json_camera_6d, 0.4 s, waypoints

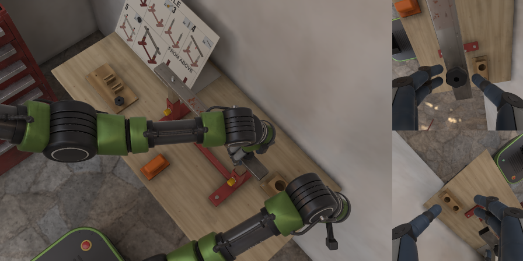R 276 216 945, -4 42 91, -99 7 -8, 53, tips 0 -36 145, 12 35 147, -12 35 146. L 142 64 1064, -5 42 91, 92 -33 21, 47, tips 0 32 145, 12 -32 146, -12 -32 147. Base. Camera 1270, 4 -41 -91
{"right": {"position": [0.276, 0.216, 0.945], "rotation": [0.094, 0.907, -0.410, -0.995, 0.069, -0.075], "gripper": 0.053, "thumb": [0.000, -0.036, 0.145], "index": [0.012, 0.035, 0.147], "middle": [-0.012, 0.035, 0.146]}, "left": {"position": [0.142, 0.064, 1.064], "rotation": [-0.388, -0.845, 0.369, 0.920, -0.331, 0.210], "gripper": 0.047, "thumb": [0.000, 0.032, 0.145], "index": [0.012, -0.032, 0.146], "middle": [-0.012, -0.032, 0.147]}, "base": [0.000, 0.000, 0.000]}

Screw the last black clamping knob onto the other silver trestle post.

{"right": {"position": [0.275, 0.216, 0.945], "rotation": [0.104, 0.906, -0.409, -0.994, 0.077, -0.082], "gripper": 0.053, "thumb": [0.000, -0.036, 0.145], "index": [0.012, 0.035, 0.147], "middle": [-0.012, 0.034, 0.146]}, "left": {"position": [0.143, 0.056, 1.046], "rotation": [-0.388, -0.845, 0.369, 0.920, -0.331, 0.210], "gripper": 0.047, "thumb": [0.000, 0.032, 0.145], "index": [0.012, -0.032, 0.146], "middle": [-0.012, -0.032, 0.147]}, "base": [0.001, 0.000, 0.000]}
